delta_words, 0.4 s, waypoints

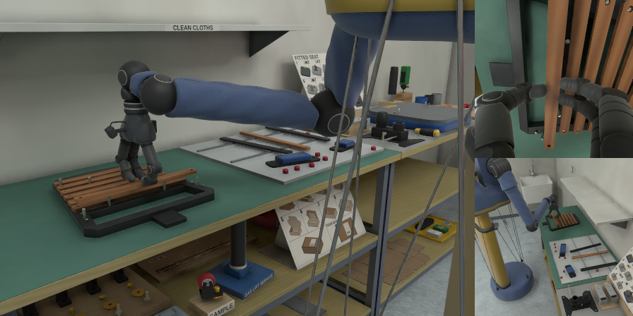R -242 373 1050, -1 100 -1, -68 0 73, 18, tips 0 -23 159, 15 18 160, -15 18 160. Base. Camera 1199, 0 28 96, 100 0 0

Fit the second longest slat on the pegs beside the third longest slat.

R down 9 away 1 ccw 1 close 15t500504498i500497498m500497498 B500501500
